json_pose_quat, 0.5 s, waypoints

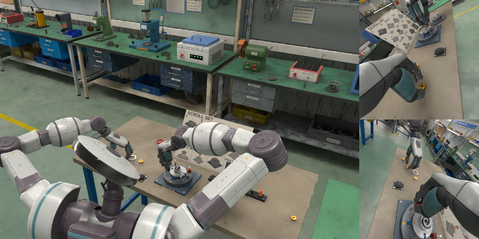R 649 -27 122, 0 0 -100, 63 78 0, 5, tips 21 44 153, 34 70 154, 9 69 154. L 722 274 44, 0 0 -100, -35 94 0, 31, tips 21 -32 153, 34 -83 154, 9 -84 155. Base. Camera -525 -457 1104, 83 25 -50, 29 -96 0
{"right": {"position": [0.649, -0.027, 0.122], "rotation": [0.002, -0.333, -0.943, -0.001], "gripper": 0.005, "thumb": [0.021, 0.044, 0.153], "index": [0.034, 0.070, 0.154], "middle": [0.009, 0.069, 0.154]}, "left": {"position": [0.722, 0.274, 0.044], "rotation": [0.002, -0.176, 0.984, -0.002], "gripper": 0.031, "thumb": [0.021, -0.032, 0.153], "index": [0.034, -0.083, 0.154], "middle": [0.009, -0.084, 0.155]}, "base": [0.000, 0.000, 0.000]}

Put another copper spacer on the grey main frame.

{"right": {"position": [0.650, -0.027, 0.103], "rotation": [0.008, -0.333, -0.943, 0.001], "gripper": 0.000, "thumb": [0.022, 0.051, 0.151], "index": [0.033, 0.066, 0.153], "middle": [0.009, 0.066, 0.153]}, "left": {"thumb": [0.021, -0.033, 0.153], "index": [0.034, -0.084, 0.154], "middle": [0.009, -0.083, 0.154]}}
